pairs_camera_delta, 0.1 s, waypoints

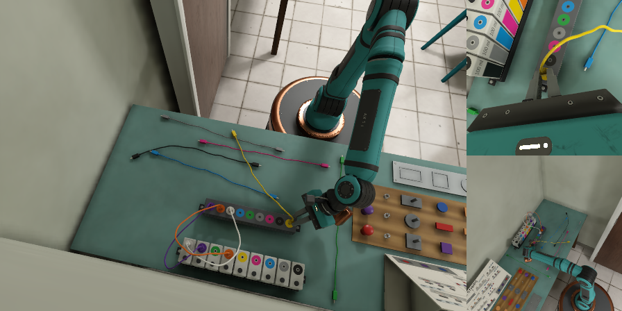R 201 210 922, -60 49 63, -29 -87 40, 12. Camera 1002, 2 -42 -91

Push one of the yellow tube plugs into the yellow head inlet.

position x=+0 y=-2 z=+1 rotation rx=-0.1 ry=+0.0 rz=+0.0 grip=-12
